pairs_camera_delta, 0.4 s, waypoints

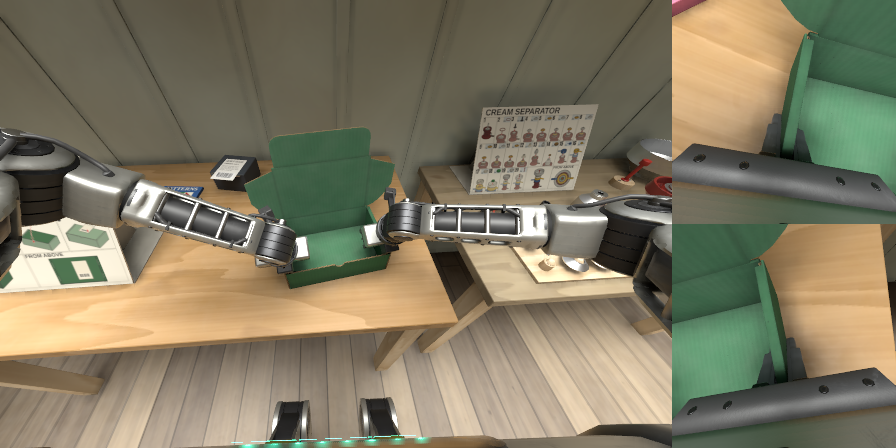R 107 43 615, -10 23 97, 97 -18 14, 9. L -126 85 580, -11 25 96, 97 -16 16, 9. Base. Head -2 48. Camera 512, 0 -67 -75

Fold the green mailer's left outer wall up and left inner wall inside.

R: position x=+0 y=-3 z=+0 rotation rx=+1.0 ry=+0.4 rz=-0.3 grip=+17 | L: position x=-1 y=-1 z=+2 rotation rx=+1.0 ry=-0.4 rz=+1.1 grip=+17 | base forward=+0 left=+0 turn_left=+0.0 | head pan=-0.1 tilt=+0.0
